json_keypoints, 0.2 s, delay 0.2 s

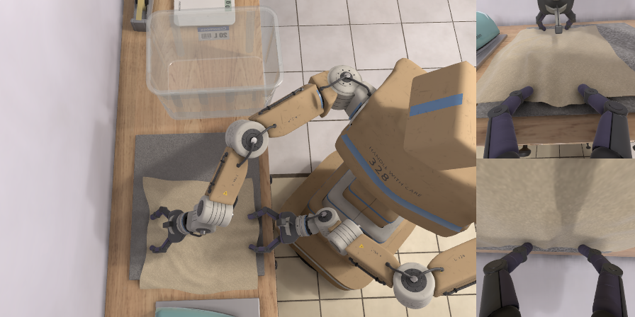R 641 -432 22, 51 -48 -71, 70 72 1, 75, tips 0 -46 146, 0 46 147. L 436 -217 19, 62 -63 -47, -71 -70 0, 74, tips 0 45 146, 0 -45 146. Camera 623 -108 1328, -24 -22 -95, -68 73 0
{"right": {"points": [580.0, -373.9, 107.7, 607.5, -466.0, 21.6, 673.9, -397.7, 22.4], "thumb": [0.0, -46.3, 146.2], "index": [0.0, 45.6, 146.8]}, "left": {"points": [361.1, -141.3, 74.8, 402.3, -249.8, 18.9, 469.1, -184.0, 18.9], "thumb": [0.0, 45.1, 145.8], "index": [0.0, -45.3, 146.2]}}

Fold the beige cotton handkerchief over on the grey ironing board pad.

{"right": {"points": [579.7, -374.1, 104.8, 612.2, -460.0, 17.9, 667.5, -403.0, 18.5], "thumb": [0.0, -38.3, 145.2], "index": [0.0, 33.6, 145.7]}, "left": {"points": [361.6, -141.6, 71.2, 408.4, -243.8, 14.1, 463.5, -189.6, 14.6], "thumb": [0.0, 37.1, 145.8], "index": [0.0, -33.3, 146.2]}}
